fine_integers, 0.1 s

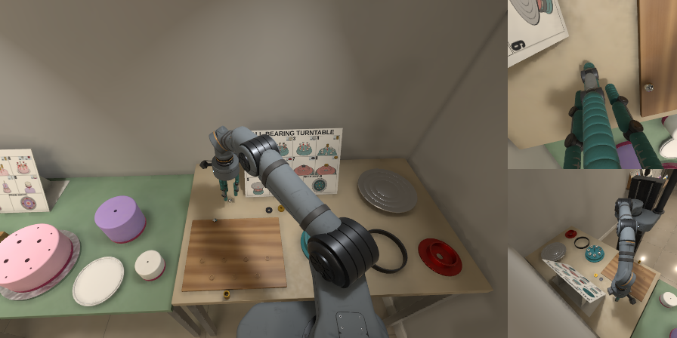R 640 253 64, -1 0 -100, -87 -50 1, 40. Base. Camera 20 167 879, 68 -2 -73, -3 -100 0
63984,25332,6405,27126,-15742,-78,3982,0,0,0

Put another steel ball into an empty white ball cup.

64064,25310,6412,27196,-15764,2,3985,-3,21,0
